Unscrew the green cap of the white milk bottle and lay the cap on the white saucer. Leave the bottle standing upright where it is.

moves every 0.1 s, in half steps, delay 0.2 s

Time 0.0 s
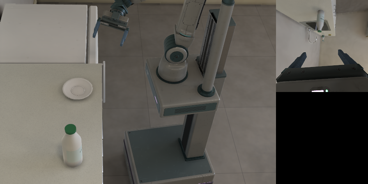C546 R482791606475527407596517480110e578743654

hold
R500494500
R500480500e500482500
R500464500e500464500
R500456500e500456500
R500458500e500458500
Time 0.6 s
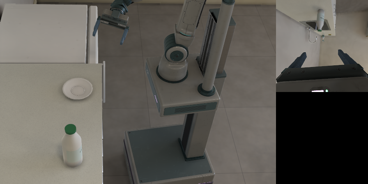C546 R482788606475527407596517480110e578742654

R500466500e497458499
R500482500e497474499
hold
hold
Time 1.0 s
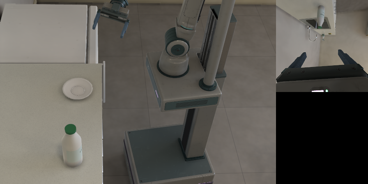C546 R482780606475527407596517480110e578733654

hold
hold
R496504493504502498492
R493510481511502495483
R484524454524506490500
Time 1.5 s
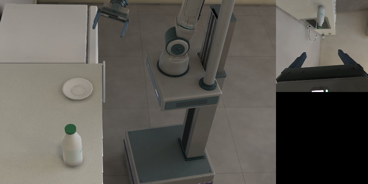C546 R482780606475527407596517480110e578732654

R474540426540508486492
R465552404555506493500
R460556395561500501491
R460552395564490510500
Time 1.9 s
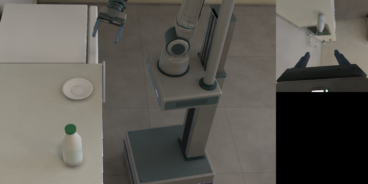C546 R479785596475545414597514479085e577732653

R461546396563478518492
R460544395558470518500
R459544393554468513500
R460546390547480501500
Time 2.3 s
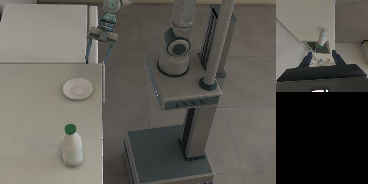C546 R471796573476577441596527495068e560731649

R460548390544500489500
R461548392536522482500
R463546395529540477500
R468544411522552478500
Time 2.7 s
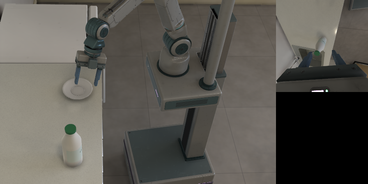C546 R463806550482594469595524519068e529739634

R473542424519556479500
R479536441516554483500
R486532458512546487500
R490524476507534492500
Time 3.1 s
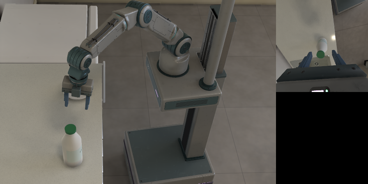C546 R456816530493599492599506487068e511761606

R495512491504520496500
R497504499501510497500
hold
R498500501
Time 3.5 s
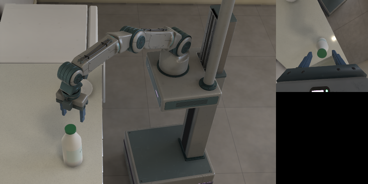C546 R454821523500600500593500462068e507778592

hold
hold
R498510496500500500494
R494524492
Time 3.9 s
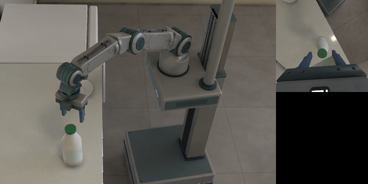C546 R454821523500600500592500461068e506779592

R490540485500498500500
R489548479
R493546481
R493536486
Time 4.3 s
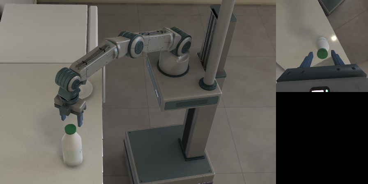C546 R453828521500600500592500461062e505782590

R494520492
R498510496
hold
R500500500
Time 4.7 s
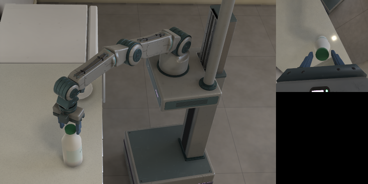C546 R451834518500600500592500461062e504790587

hold
hold
R501498502501500502493
R501498502501498502460
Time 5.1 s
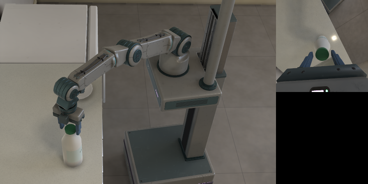C546 R451835518500600500592500461062e504790587

R500498500500498500460
R500498500499500498490
R500498500500500500490
R501500502500500500490
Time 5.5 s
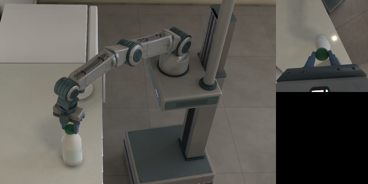C546 R451834518500600500593500462043e504790587

R500512500502500499500
R500522500503500496500
R499526498
hold
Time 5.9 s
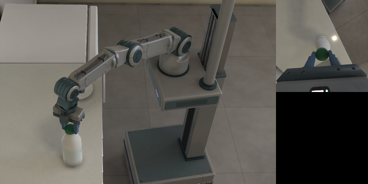C546 R451834518499600500593501462043e504790586

hold
R498544496504500496500
R498558496
R498562496506500495500
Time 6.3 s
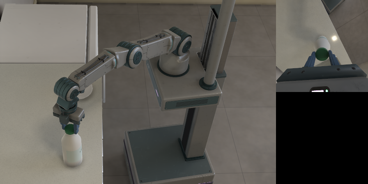C546 R451834518500600500593500462043e504792586

hold
hold
hold
R497564495
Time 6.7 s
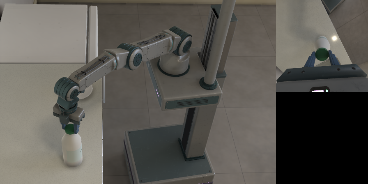C546 R451834518500600500592501462043e504795585

R496568493506498495500
R496568493506492495500
R496568493506484495500
R496568493506472495500
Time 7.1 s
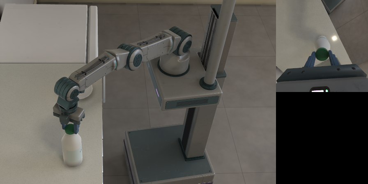C546 R451834518499600500593501462043e504795584

R495568494505464493500
R495568494505460493500
R495568494506458495500
R496568493505458493500
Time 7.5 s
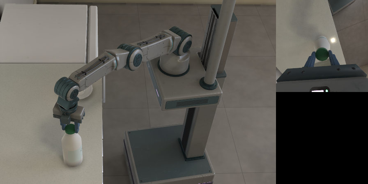C546 R451834518500600500598501481043e504795584

R496568493505460493500
R496568493506474495500
hold
hold
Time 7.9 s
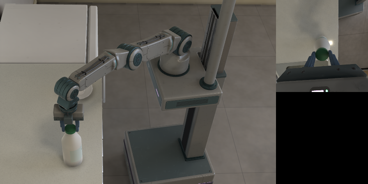C546 R451834518499600500600501508043e504795585

R497544495504496496500
R498524496503496496500
R499510498501498497500
R502500499500500500527
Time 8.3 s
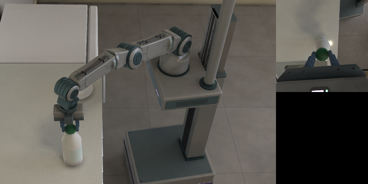C546 R451834518499600501600501510043e504794585

R502498499
hold
hold
R500500500499498498500
